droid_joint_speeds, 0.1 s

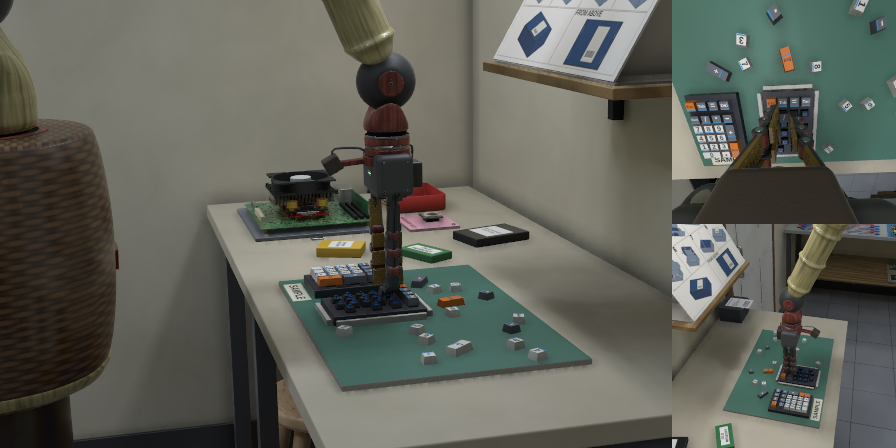R joints 8 35 35 87 0 23 -4, 584 -73 61, 0 0 -100, -5 -100 0, 15. Torso joints 373. Base. Camera 131 -1502 483, 25 94 -23, 96 -26 -3

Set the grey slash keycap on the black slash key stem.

[0.00, 0.03, 0.01, -0.01, 0.00, -0.02, 0.00, 0.90, 0.000, 0.000, 0.000, 0.00]
